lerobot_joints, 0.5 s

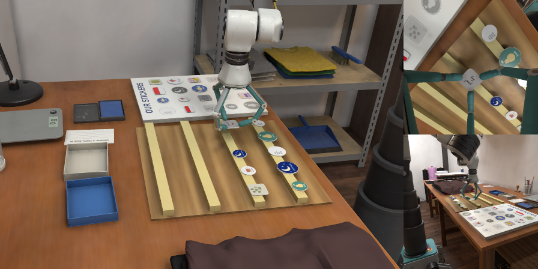R joints 48 50 -80 122 54 -85 -30, 428 -174 26, 0 0 -100, -21 98 0, 41, tips 0 -26 166, 24 14 167, -23 13 167. Torso joints 412. Base. Camera 819 834 636, -26 -83 -50, -96 27 6
{"j1.pos": 47.8, "j2.pos": 49.9, "j3.pos": -80.1, "j4.pos": 122.4, "j5.pos": 54.1, "j6.pos": -84.8, "j7.pos": -30.3, "grip.pos": 24, "thumb_x.pos": 0.0, "thumb_y.pos": -26.5, "thumb_z.pos": 166.4, "index_x.pos": 24.3, "index_y.pos": 13.9, "index_z.pos": 167.2, "middle_x.pos": -23.3, "middle_y.pos": 13.3, "middle_z.pos": 166.8, "t1.pos": 412.0, "forward.pos": 0.0, "left.pos": 0.0, "turn_left.pos": 0.0}

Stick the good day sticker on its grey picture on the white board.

{"j1.pos": 44.7, "j2.pos": 67.1, "j3.pos": -77.5, "j4.pos": 125.3, "j5.pos": 57.7, "j6.pos": -75.9, "j7.pos": -42.3, "grip.pos": 15, "thumb_x.pos": 0.0, "thumb_y.pos": -15.5, "thumb_z.pos": 161.4, "index_x.pos": 10.4, "index_y.pos": 5.8, "index_z.pos": 160.2, "middle_x.pos": -10.2, "middle_y.pos": 5.3, "middle_z.pos": 160.8, "t1.pos": 412.0, "forward.pos": 0.0, "left.pos": -0.1, "turn_left.pos": 0.0}
